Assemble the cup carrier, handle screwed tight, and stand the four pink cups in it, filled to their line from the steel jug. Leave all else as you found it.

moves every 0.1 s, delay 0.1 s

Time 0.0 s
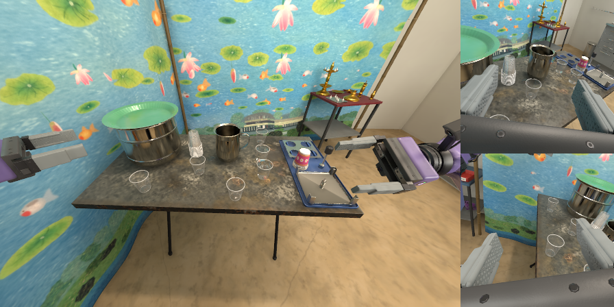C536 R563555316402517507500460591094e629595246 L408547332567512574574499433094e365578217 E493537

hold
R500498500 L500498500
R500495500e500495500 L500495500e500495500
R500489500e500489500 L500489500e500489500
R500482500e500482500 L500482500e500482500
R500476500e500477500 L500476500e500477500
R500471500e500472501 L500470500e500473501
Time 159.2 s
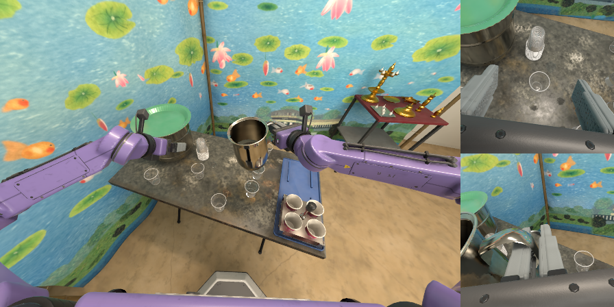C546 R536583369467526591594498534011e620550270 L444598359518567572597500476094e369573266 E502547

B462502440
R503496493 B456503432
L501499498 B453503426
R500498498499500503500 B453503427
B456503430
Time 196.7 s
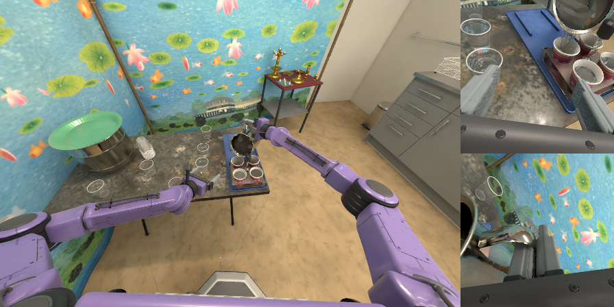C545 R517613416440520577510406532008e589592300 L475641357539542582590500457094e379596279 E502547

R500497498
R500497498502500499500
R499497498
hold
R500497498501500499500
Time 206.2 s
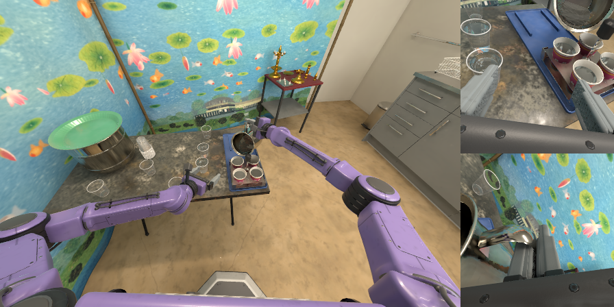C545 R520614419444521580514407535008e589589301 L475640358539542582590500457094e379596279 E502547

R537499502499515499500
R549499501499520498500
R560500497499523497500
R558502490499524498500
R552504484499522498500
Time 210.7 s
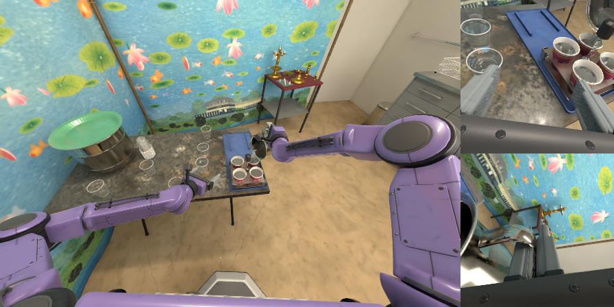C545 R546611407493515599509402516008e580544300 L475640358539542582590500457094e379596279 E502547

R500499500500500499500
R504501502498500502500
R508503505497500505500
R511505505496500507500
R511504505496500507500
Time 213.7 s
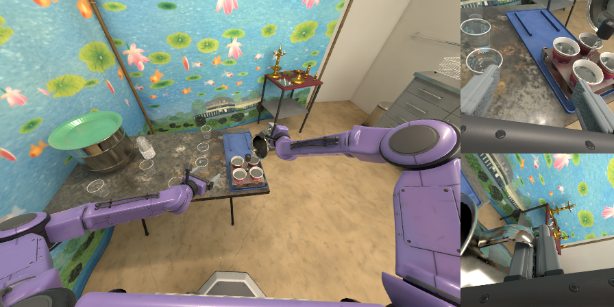C545 R549613409491519598517404520008e583547300 L475640358539542582590500457094e379596279 E502547

hold
hold
hold
hold
hold
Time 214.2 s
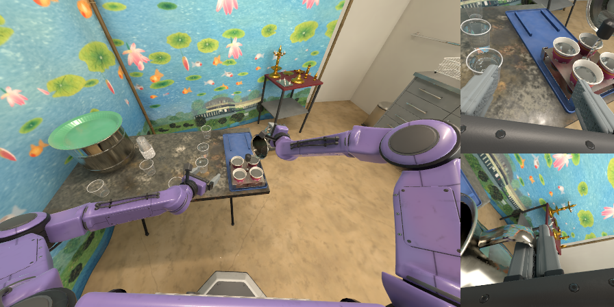C545 R549613409491519598517404520008e583547300 L475640358539542582590500457094e379596279 E502547

hold
hold
hold
hold
hold
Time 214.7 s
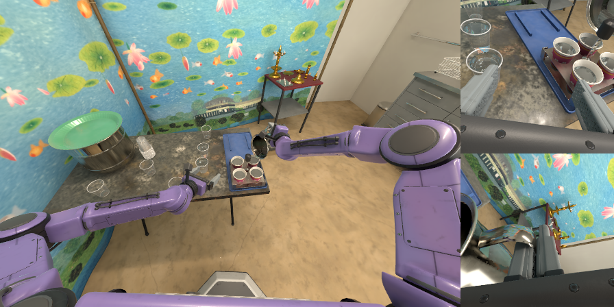C545 R549613409491519598517404520008e583547300 L475640358539542582590500457094e379596279 E502547

hold
hold
hold
hold
hold
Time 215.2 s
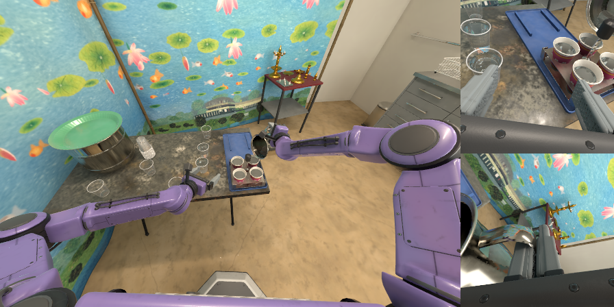C545 R549613409491519598517404520008e583547300 L475640358539542582590500457094e379596279 E502547

hold
hold
hold
hold
hold
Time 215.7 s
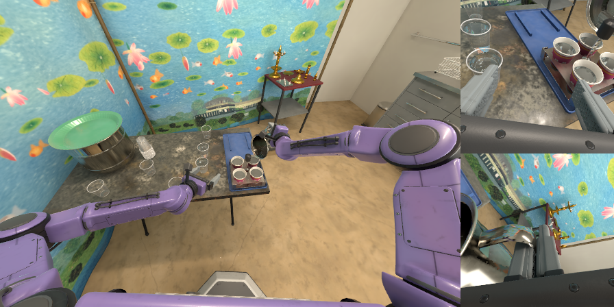C545 R549613409491519598517404520008e583547300 L475640358539542582590500457094e379596279 E502547

hold
hold
hold
hold
hold
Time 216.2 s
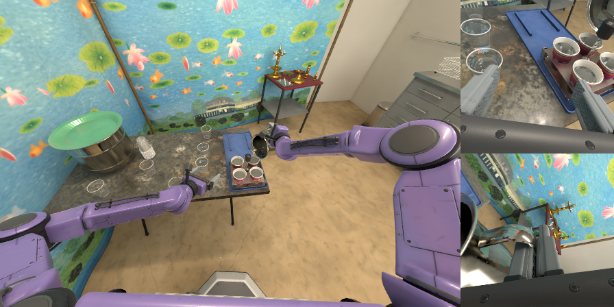C545 R549613409491519598517404520008e583547300 L475640358539542582590500457094e379596279 E502547

hold
hold
hold
hold
hold
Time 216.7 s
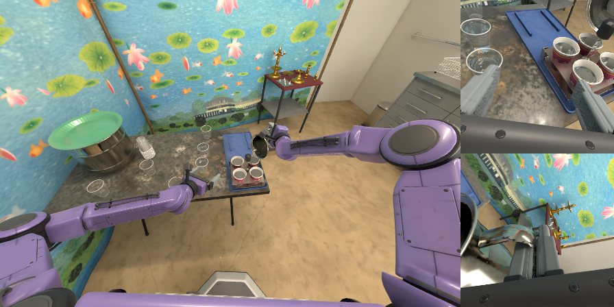C545 R549613409491519598517404520008e583547300 L475640358539542582590500457094e379596279 E502547

hold
hold
hold
hold
hold
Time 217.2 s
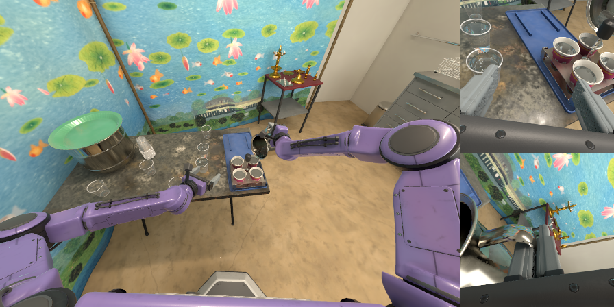C545 R549613409491519598517404520008e583547300 L475640358539542582590500457094e379596279 E502547

hold
hold
hold
hold
hold
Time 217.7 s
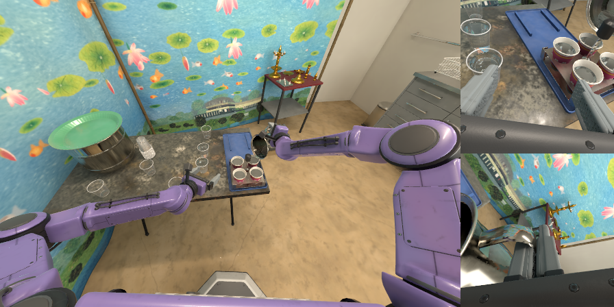C545 R549613409491519598517404520008e583547300 L475640358539542582590500457094e379596279 E502547

hold
hold
hold
hold
hold
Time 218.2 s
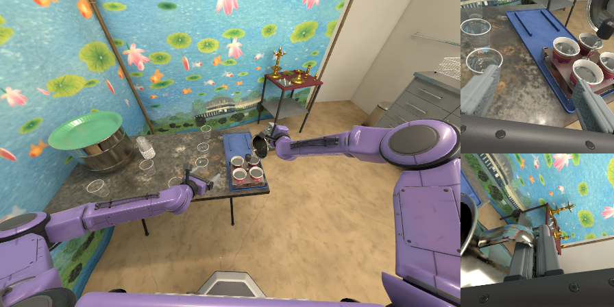C545 R549613409491519598517404520008e583547300 L475640358539542582590500457094e379596279 E502547

hold
hold
hold
hold
hold
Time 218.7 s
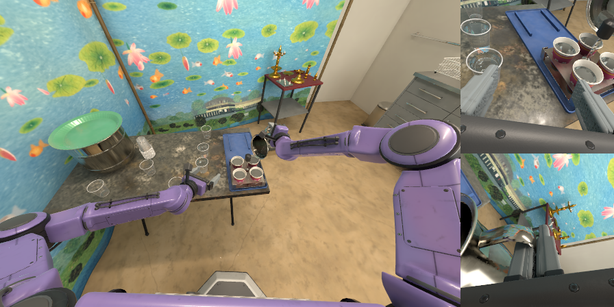C545 R549613409491519598517404520008e583547300 L475640358539542582590500457094e379596279 E502547

hold
hold
hold
hold
hold
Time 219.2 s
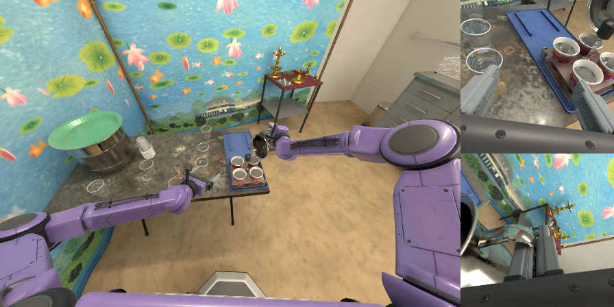C545 R549613409491519598517404520008e583547300 L475640358539542582590500457094e379596279 E502547

hold
hold
hold
hold
hold
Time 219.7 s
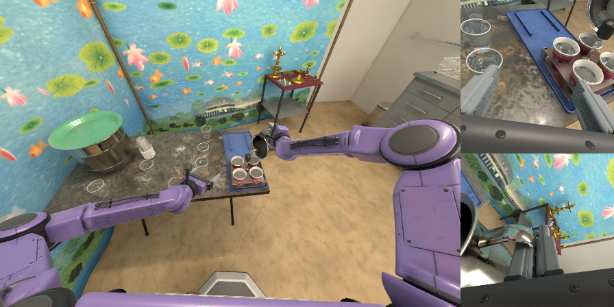C545 R549613409491519598517404520008e583547300 L475640358539542582590500457094e379596279 E502547

hold
hold
hold
hold
hold
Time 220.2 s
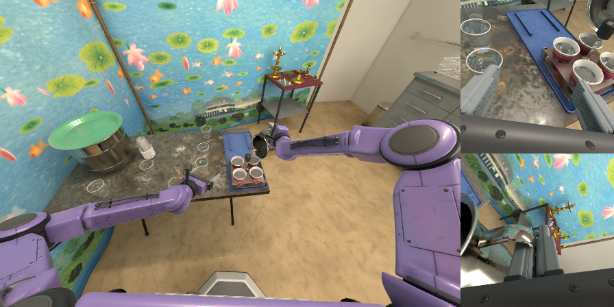C545 R549613409491519598517404520008e583547300 L475640358539542582590500457094e379596279 E502547

hold
hold
hold
hold
hold
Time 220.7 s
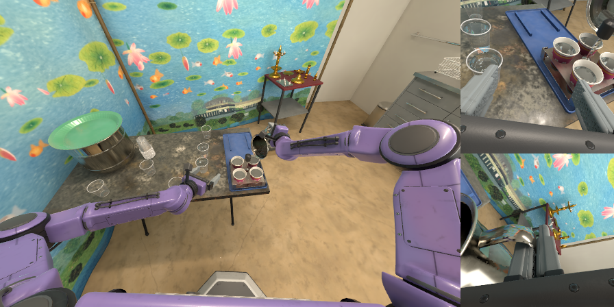C545 R549613409491519598517404520008e583547300 L475640358539542582590500457094e379596279 E502547

hold
hold
hold
hold
hold
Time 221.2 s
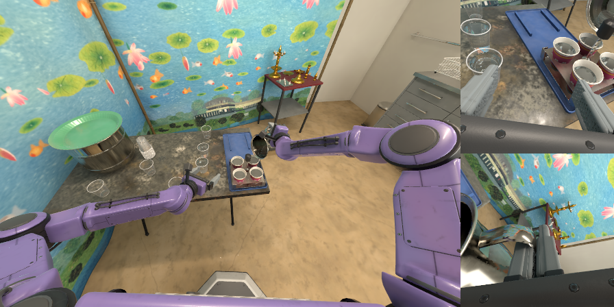C545 R549613409491519598517404520008e583547300 L475640358539542582590500457094e379596279 E502547

hold
hold
hold
hold
hold
